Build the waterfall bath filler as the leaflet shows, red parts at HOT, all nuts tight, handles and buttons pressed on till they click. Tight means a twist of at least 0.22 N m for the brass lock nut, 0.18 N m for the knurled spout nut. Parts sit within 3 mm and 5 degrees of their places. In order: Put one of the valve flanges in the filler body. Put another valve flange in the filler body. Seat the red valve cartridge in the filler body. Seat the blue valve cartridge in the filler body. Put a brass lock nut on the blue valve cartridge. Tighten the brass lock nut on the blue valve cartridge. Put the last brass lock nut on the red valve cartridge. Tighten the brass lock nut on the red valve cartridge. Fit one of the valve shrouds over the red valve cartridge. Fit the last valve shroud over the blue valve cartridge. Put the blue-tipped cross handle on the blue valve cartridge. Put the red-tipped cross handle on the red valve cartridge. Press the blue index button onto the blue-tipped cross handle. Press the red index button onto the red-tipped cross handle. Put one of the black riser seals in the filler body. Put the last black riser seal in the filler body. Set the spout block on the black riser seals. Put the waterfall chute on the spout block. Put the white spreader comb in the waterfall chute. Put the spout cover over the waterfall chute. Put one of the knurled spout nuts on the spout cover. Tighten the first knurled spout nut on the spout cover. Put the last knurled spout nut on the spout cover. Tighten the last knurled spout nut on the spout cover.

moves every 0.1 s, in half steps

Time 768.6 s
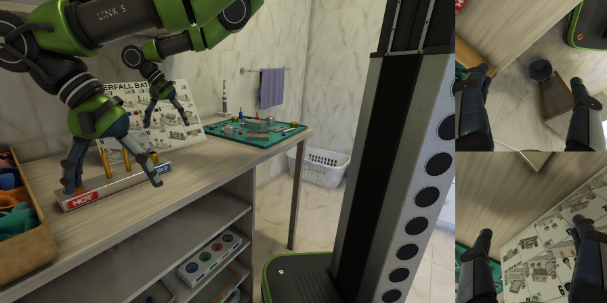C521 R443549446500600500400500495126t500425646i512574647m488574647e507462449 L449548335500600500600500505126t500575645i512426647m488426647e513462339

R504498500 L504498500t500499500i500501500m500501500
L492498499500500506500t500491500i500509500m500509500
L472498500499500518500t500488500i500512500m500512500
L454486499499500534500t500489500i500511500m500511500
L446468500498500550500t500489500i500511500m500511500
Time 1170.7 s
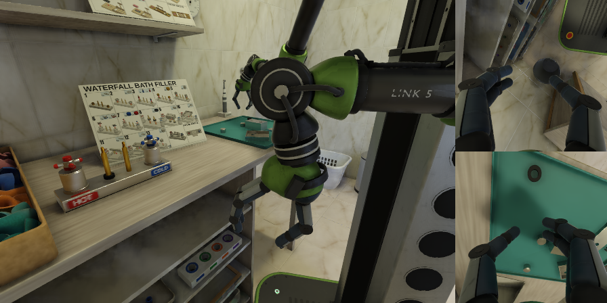C521 R523556564500600497590498457035t500473645i512526646m488525646e557507474 L514567323463593508590538480060t500539645i512462646m488462646e602501304

R563528599506602498500
R550532580506582498500
R534534551506554498500
R516532525
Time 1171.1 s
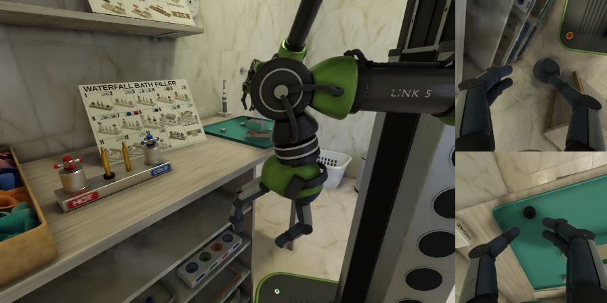C521 R531561578499600498558499419035t500473645i512526646m488525646e558502480 L513567324463593508590538480060t500539645i512462646m488462646e602501304

R505524508
R500516500
hold
R500502498
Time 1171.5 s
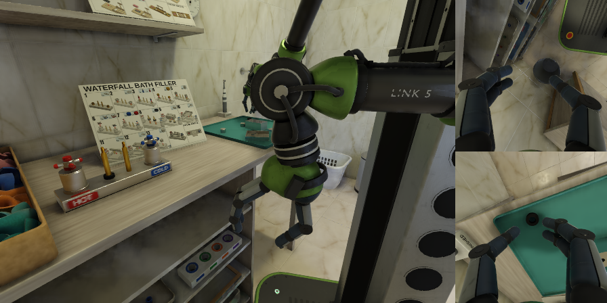C521 R532564580500600500554500416035t500473645i512526646m488525646e558502480 L513567323463593508590538480060t500539645i512462646m488462646e602501304

hold
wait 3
R498498494
hold
hold
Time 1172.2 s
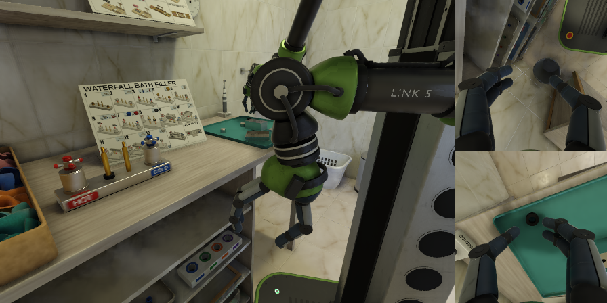C521 R532564579500600500554500416035t500473645i512526646m488525646e558502480 L513567324463593508590538480060t500539645i512462646m488462646e602501304

hold
R500496498
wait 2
R502508498
R502518498
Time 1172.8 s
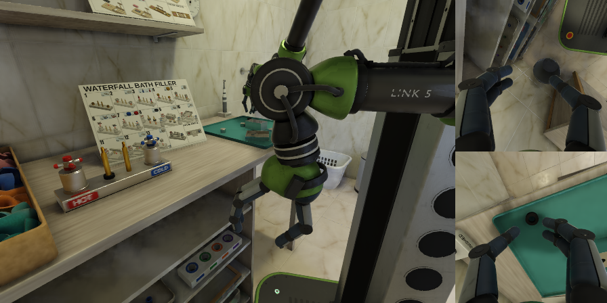C521 R531565579500600500555500416035t500473645i512526646m488525646e558502480 L513567324463593508590538480060t500539645i512462646m488462646e602501304

R502534498
R502544498
R502544498
R502540498500500500500
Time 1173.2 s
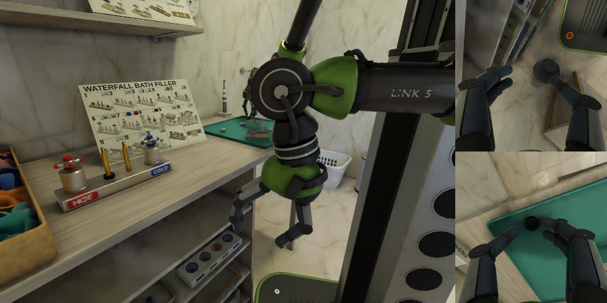C521 R532571579500600500554500416035t500473645i512526646m488525646e558502481 L513567324463593508590538480060t500539645i512462646m488462646e602501304

R500528498
R500516498
hold
hold
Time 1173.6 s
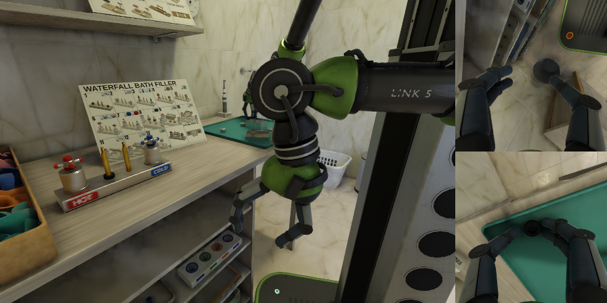C521 R532574579500600500555500416035t500473645i512526646m488525646e557501482 L513567323463593508590538480060t500539645i512462646m488462646e602501304

R500502496
Rt500499501
hold
Rm500501501
Rt500504500i500496500m500496500
Rt500505500
Ri500496500m500495500
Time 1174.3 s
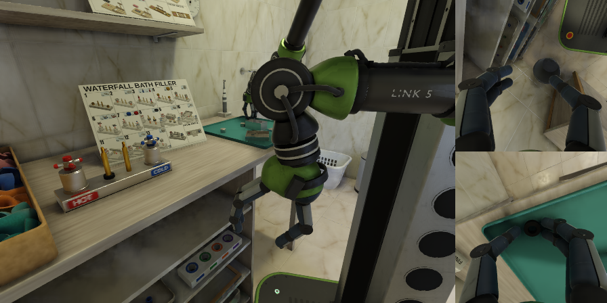C521 R532574579500600500554500416031t500475645i512524646m488524647e557501482 L514567323463593508590538480060t500539645i512462646m488462646e602501304

Rt500505500i500496500m500495500
Rt500505500i500496500m500495500
Rt500505500i500496500m500495500
R502502496t500505500i500496500m500495500
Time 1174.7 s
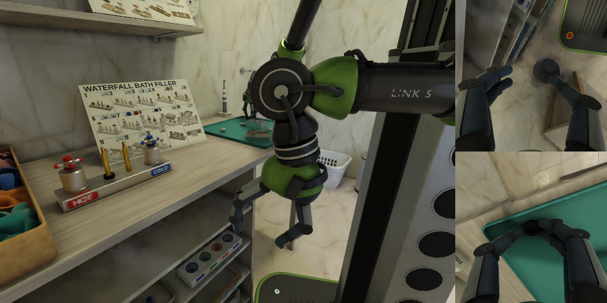C521 R532574580500600500554500416023t500480645i512520646m488519647e557501482 L513567323463593508590538480060t500539645i512462646m488462646e602501304

Rt500500499i500496500m500500499
Rt500503499i500499500m500498499
Rt500506498i500497499m500496499
Rt500509497i500496498m500494498
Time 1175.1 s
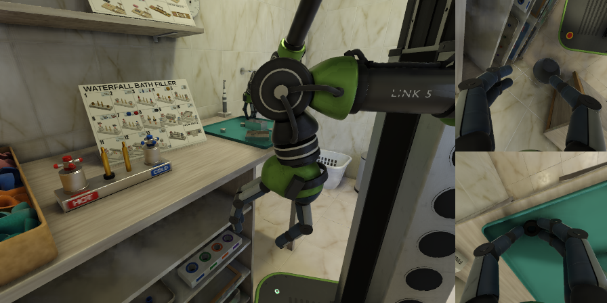C521 R532574579500600500555500416021t500480645i512518647m488518646e557501482 L513567323463593508590538480060t500539645i512462646m488462646e602501304

hold
R500498496
R500492496t500507498
R500486496
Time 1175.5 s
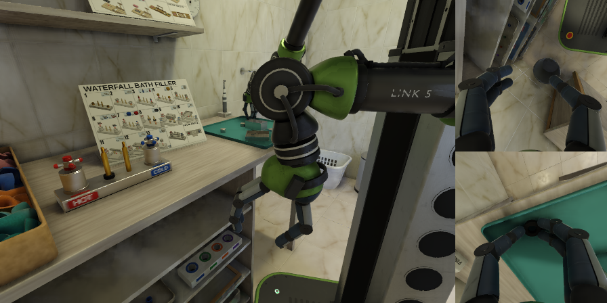C521 R532574579500600500555500416019t500482645i512519646m488518646e557501482 L513567324463593508590538480060t500539645i512462646m488462646e602501304

R500480498
R497474492500498500500
R490468479500492500500
R475462458500484500500
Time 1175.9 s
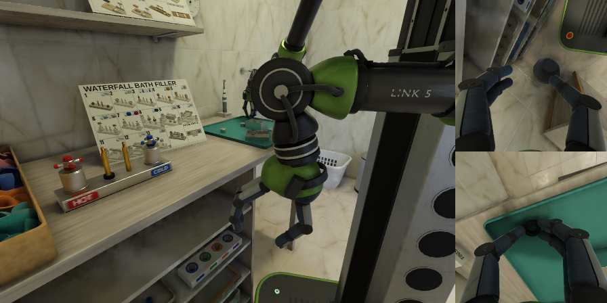C521 R531571578500600500556500417019t500482645i512519646m488518646e558502480 L513567324463593508590538480060t500539645i512462646m488462646e602501304

R459460431500472500500
R445462404500462500500
R433466381500452500500
R424468368498446500500
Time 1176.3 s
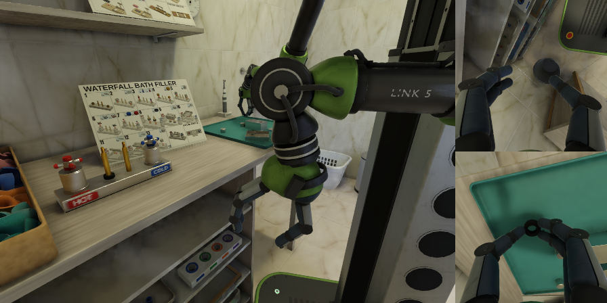C521 R524565565500600500570500428019t500482645i512519646m488518646e557509469 L513567323463593508590538480060t500539645i512462646m488462646e602501304

R420472362498444500500i500494498
R418474360498444500500
R418476360498442500500
R418476360498442500500
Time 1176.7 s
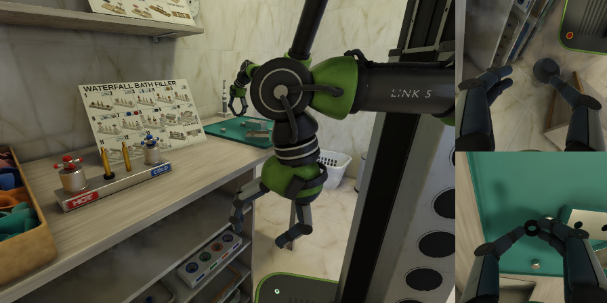C521 R511561543501600500588499453019t500482645i512518646m488518646e557516455 L513567323463593508590538480060t500539645i512462646m488462646e602501304

R418474360498442502500
R418474360498442502500
R418474360498442502500
R416476359498442500500
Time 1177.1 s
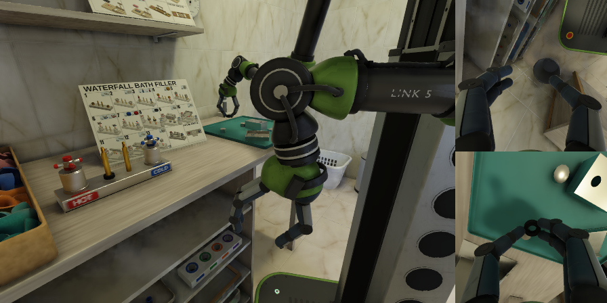C521 R498557521501600500599499483019t500482645i512518646m488518646e557519444 L513567323463593508590538480060t500539645i512462646m488462646e602501304

R416476359498442500500
R416476359498444500500
R416476359498444502500
R418476360498444502500
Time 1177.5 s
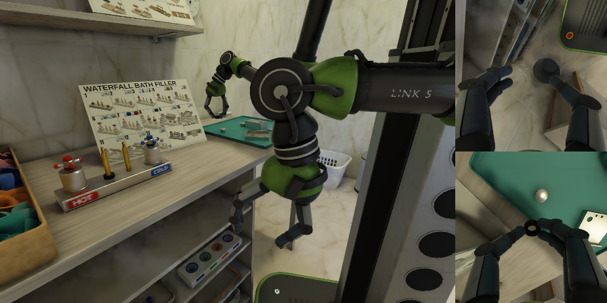C521 R485553498501600501599499515019t500482645i512518646m488518646e557520438 L513567323463593508590538480060t500539645i512462646m488462646e602501304

R418476360498442502500
R416476359498442500500
R416476359498442500500
R416476359498442500500
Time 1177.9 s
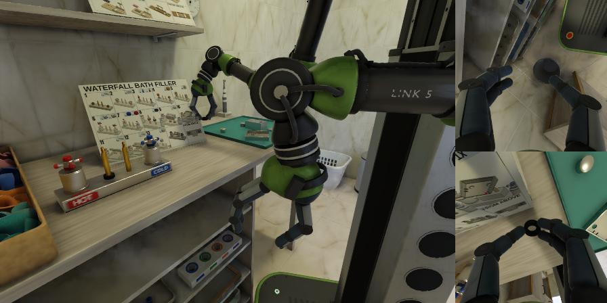C521 R473550476501600501589499545019t500482645i512518646m488518646e554520435 L513567323463593508590538480060t500539645i512462646m488462646e602501304

R416476359498442502500
R416476359498442502500
R416474359498442502500
R416474357498444500500
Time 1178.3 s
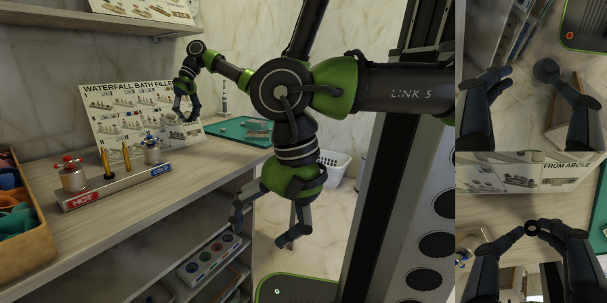C521 R460546453500600501571499571019t500482645i512518646m488518646e547518433 L513567323463593508590538480060t500539645i512462646m488462646e602501304

R416474359498444500500
R418474360498444500500
R418476360498442502500
R418474360498442502500
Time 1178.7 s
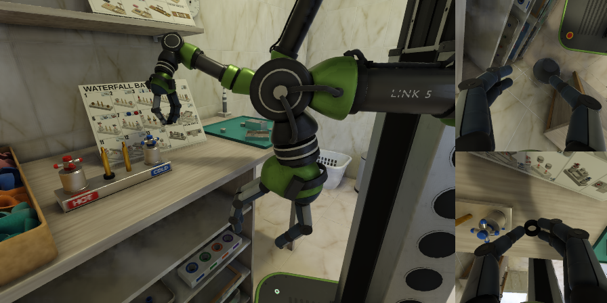C521 R447542431501600501545499589019t500482645i512518646m488518646e534515431 L513567323463593508590538480060t500539645i512462646m488462646e602501304

R418474360498442502500
R420476362498444500500
R424480366498446500500
R433490379500452502500
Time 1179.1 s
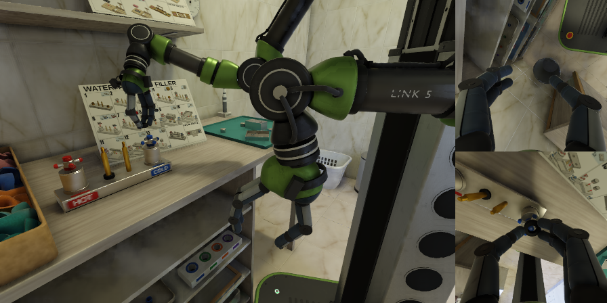C521 R434539408501600501515499599019t500482645i512518646m488518646e519507425 L513567323463593508590538480060t500539645i512462646m488462646e602501304

R443504399500460502500
R461516429498470502500
R479524460
R493522483
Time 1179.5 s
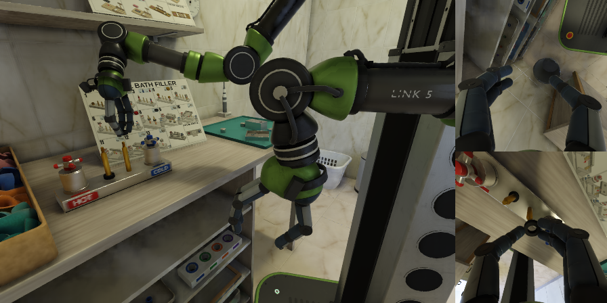C521 R426541394500600501496499600019t500482645i512518646m488518646e510501419 L513567323463593509590538480060t500539645i512462646m488462646e602501304

R500516496
R500508500
R502504500
hold
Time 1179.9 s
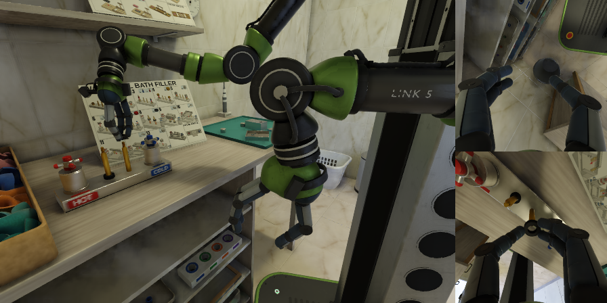C521 R426543394500600500495500600019t500482645i512518646m488518646e510501419 L513567323463593509590538480060t500539645i512462646m488462646e602501304

hold
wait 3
R504498502
hold
R504500502t500506498m500494498
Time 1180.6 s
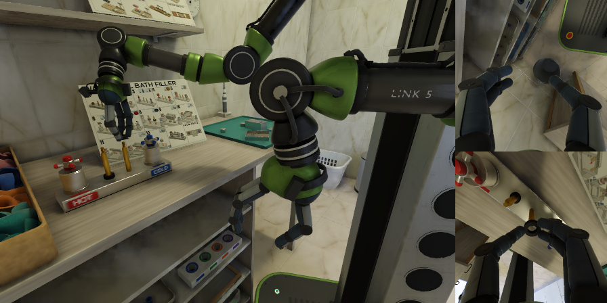C521 R426543394500600500495500600019t500482645i512518646m488518646e510501419 L513567323463593509590538480060t500539645i512462646m488462646e602501304

hold
R502500502
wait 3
R502500500
R502504500502500498500
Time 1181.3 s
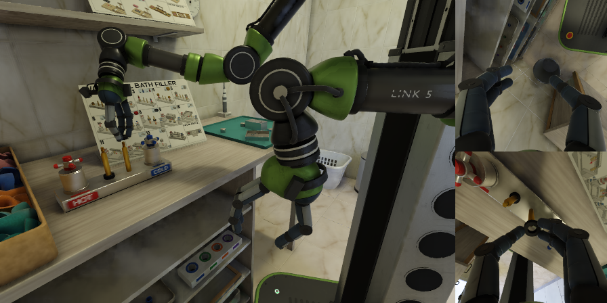C521 R426543394500600500495500600019t500482645i512518646m488518646e510501419 L513567323463593509590538480060t500539645i512462646m488462646e602501304

R502508500
R502512500
R502512500
R502514500
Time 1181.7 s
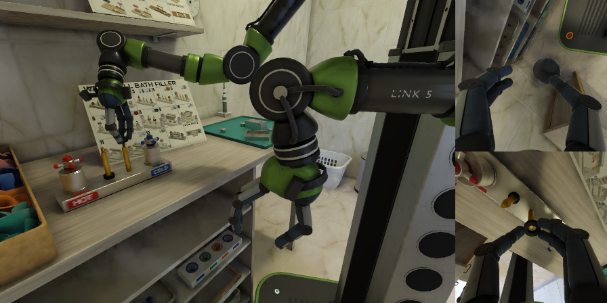C521 R426545394501600501495499600019t500482645i512518646m488518646e510501419 L513567323463593509590538480060t500539645i512462646m488462646e602501304

R502514500
R502514500
R502514500
R502514500
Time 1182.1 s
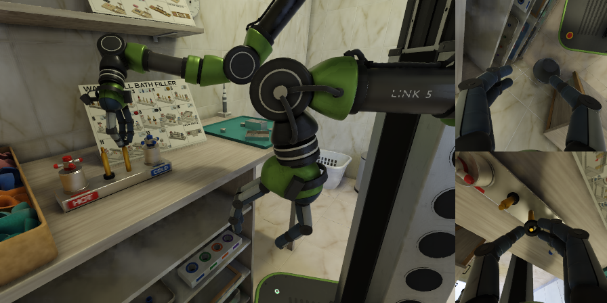C521 R426548394501600501495499600019t500482645i512518646m488518646e510501419 L513567323463593509590538480060t500539645i512462646m488462646e602501304

R502514500
R502514500
R502514500
R502514500
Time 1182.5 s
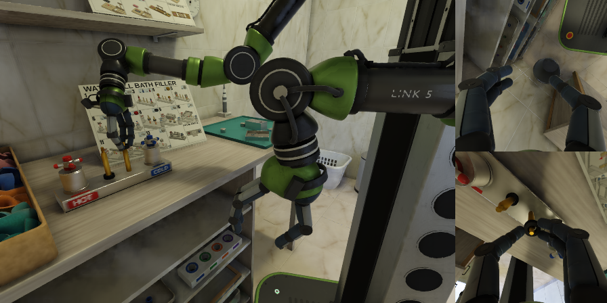C521 R426550394501600501495499600019t500482645i512518646m488518646e510501419 L513567323463593509590538480060t500539645i512462646m488462646e602501304

R502514500
R502516502
R502514502
R502514502
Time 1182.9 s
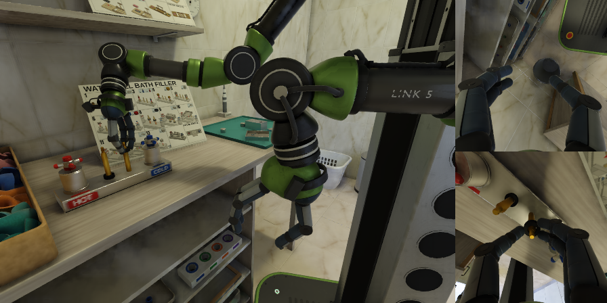C521 R426553394501600501495499600019t500481645i512518646m488517646e510501419 L513567323463593509590538480060t500539645i512462646m488462646e602501304

R502514502
R502514500
R502516500
R502516500
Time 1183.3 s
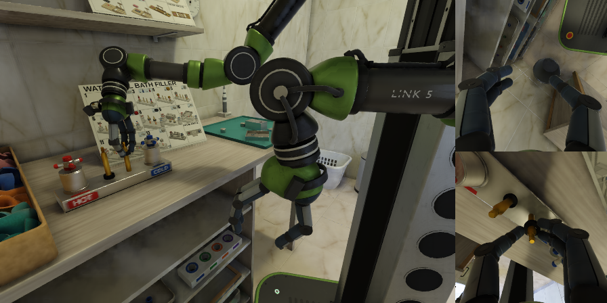C521 R426555394501600501495499600019t500481645i512518646m488517646e510501419 L513567323463593509590538480060t500539645i512462646m488462646e602501304

R502514500
R502514500
R502514502
R502514502
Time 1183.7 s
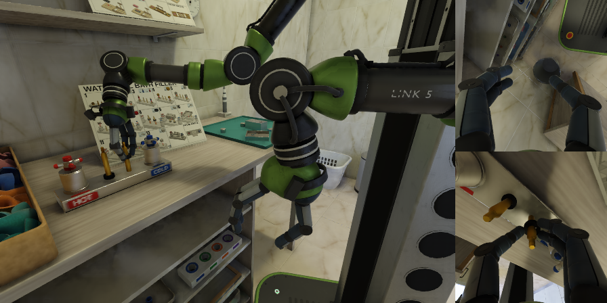C521 R426558394501600501495499600019t500481645i512518646m488517646e510501419 L513567323463593509590538480060t500539645i512462646m488462646e602501304

R502514502
R502514500
R502514500
R502514500
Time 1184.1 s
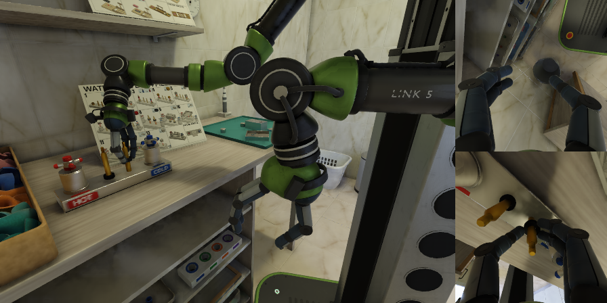C521 R426560394501600501495499600019t500481645i512518646m488517646e510501419 L513567323463593509590538480060t500539645i512462646m488462646e602501304

R502514500
R502514500
R502514500
R502514502
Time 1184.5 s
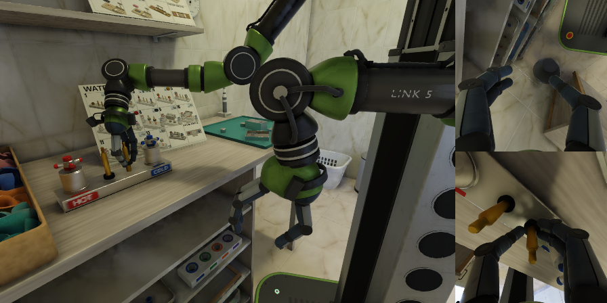C521 R426563394501600501495499600019t500481645i512518646m488517646e510501419 L513567323463593509590538480060t500539645i512462646m488462646e602501304

R502514502
R502514502
R502514500
R502516500
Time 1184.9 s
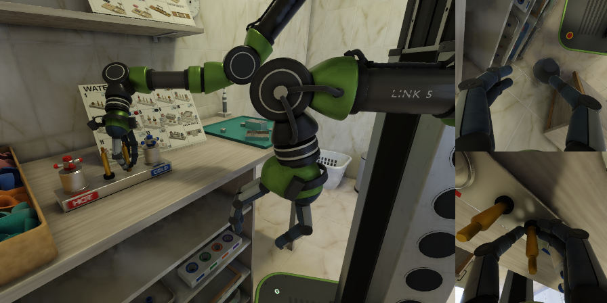C521 R426565394501600501495499600019t500481645i512518646m488517646e510501419 L513567323463593509590538480060t500539645i512462646m488462646e602501304

R502516500
R502514500
R502514500
R502512502
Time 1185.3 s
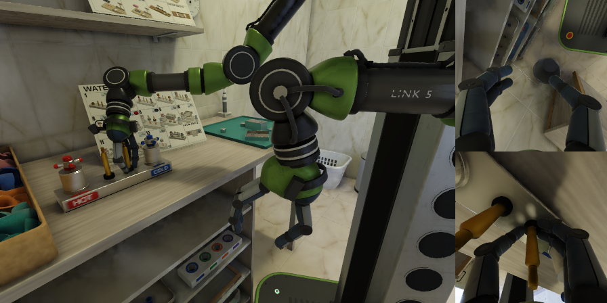C521 R426568394501600501495499600019t500481645i512518646m488517646e510501419 L513567323463593509590538480060t500539645i512462646m488462646e602501304

hold
R502498500
hold
hold
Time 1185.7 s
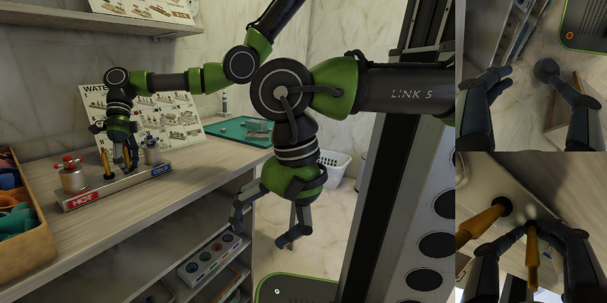C521 R426568394501600501495499600019t500481645i512518646m488517646e510501419 L513567323463593509591537480060t500539645i512462646m488462646e602501304

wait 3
Rt500504499i500496499m500496499
R502498502t500501500i500499500m500499500
Rt500499500i500501500m500501500
Rt500498500i500502500m500502500
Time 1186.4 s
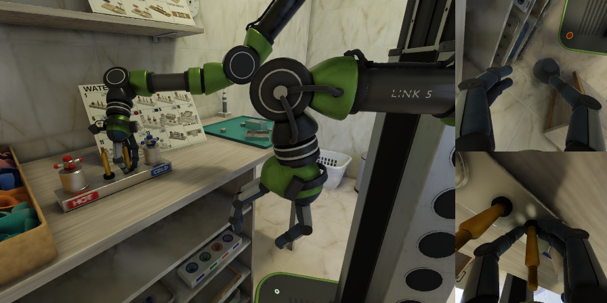C521 R426568394501600501495499600021t500481645i512519646m488518646e510501419 L513567323463593509590538480060t500539645i512462646m488462646e602501304

Rt500497500i500504500m500504500
Rt500496500i500505500m500505500
Rt500485500i500513500m500514500
Rt500474499i500520500m500521500
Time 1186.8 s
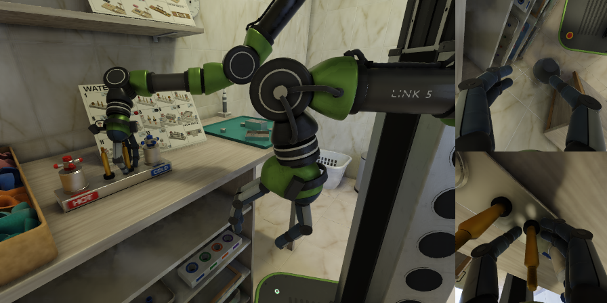C521 R426568394501600501495499600033t500474645i512525646m488524646e510501419 L513567323463593509590538480060t500539645i512462646m488462646e602501304

Rt500464498i500526500m500526500
Rt500467498i500528500m500528500
Rt500481500i500523500m500523500
Rt500494501
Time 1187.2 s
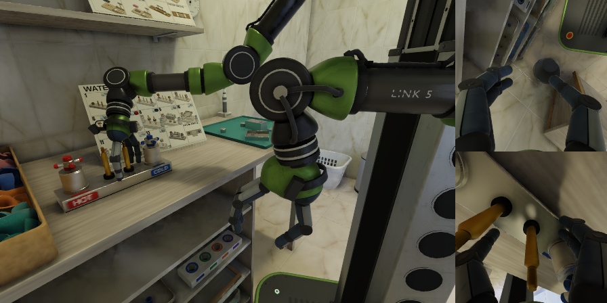C521 R426568394501600501495499600102t500436644i512556647m488556647e510501419 L513567323463593509590538480060t500539645i512462646m488462646e602501304

hold
hold
hold
R502496500
R502492500
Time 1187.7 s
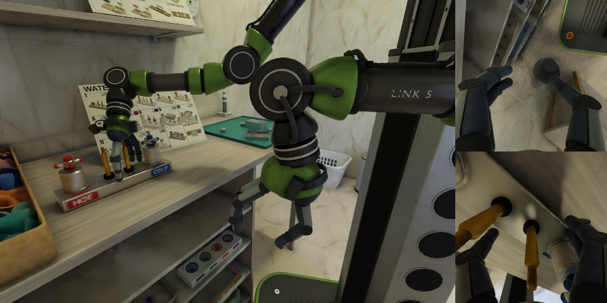C521 R426567394501600501495499600108t500437645i512562647m488562647e510501419 L513567323463593509590538480060t500539645i512462646m488462646e602501304

R502480500
R502466500
R502444500
R502426500
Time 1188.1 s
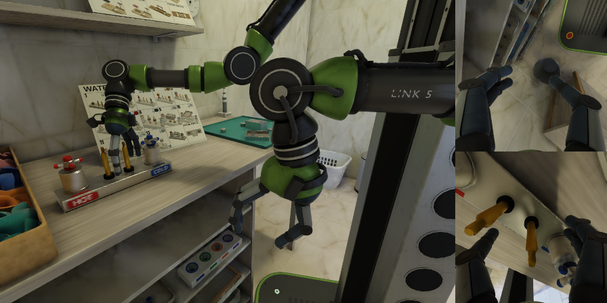C521 R426562394501600501495499600108t500437645i512562647m488562647e510501419 L513567323463593509590538480060t500539645i512462646m488462646e602501304

R502412500
R504406500
R504412500
R502422500
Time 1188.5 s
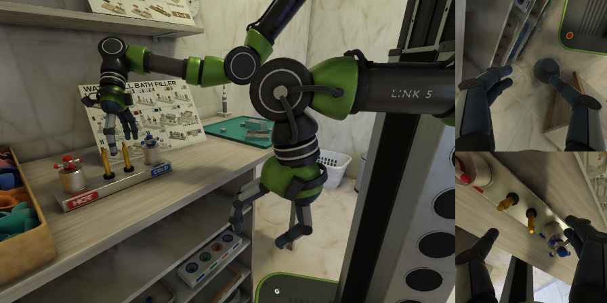C521 R426547394500600501495499600108t500437645i512562647m488562647e510501419 L513567323463593509590538480060t500539645i512462646m488462646e602501304

R502440500
R502458500
R502476500
hold
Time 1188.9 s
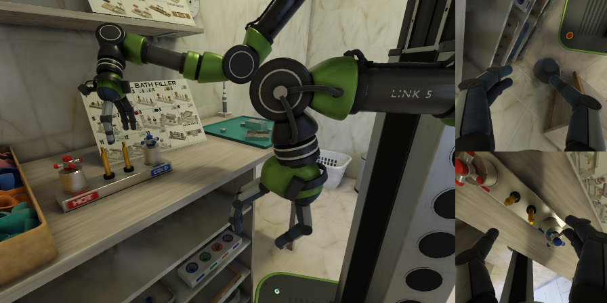C521 R426541394501600501495499600108t500437645i512562647m488562647e509500419 L513567323463593509590538480060t500539645i512462646m488462646e602501304

hold
hold
hold
B499499500
B495491500
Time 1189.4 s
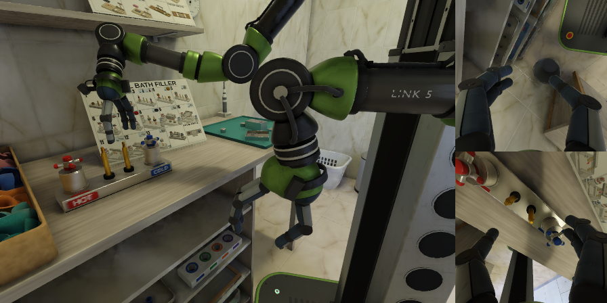C521 R426541394501600501495499600108t500437645i512562647m488562647e509500419 L514567323464593509591537480060t500539645i512462646m488462646e602501304

B488480501
B484472501
B486475501
B492486500
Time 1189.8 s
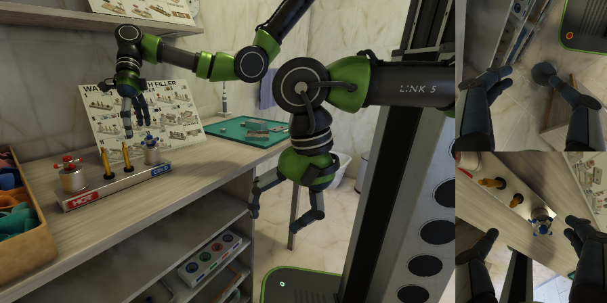C521 R435540404500600500495500600108t500437645i512562647m488562647e517501427 L523566333463593508590538480060t500539645i512462646m488462646e610501311

hold
hold
hold
hold
